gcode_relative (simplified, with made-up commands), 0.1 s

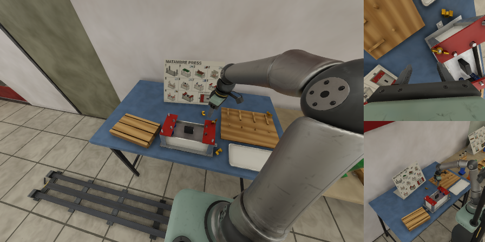R 503 101 979, 1 12 -99, -89 45 4, 66. Base. Head 12 50. Camera 8 167 1448, 63 14 -76, 22 -98 0

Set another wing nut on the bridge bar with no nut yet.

G91 G1 X12.5 Y2.4 Z-7.0 A1.6 B-0.3 C3.8 S67.2
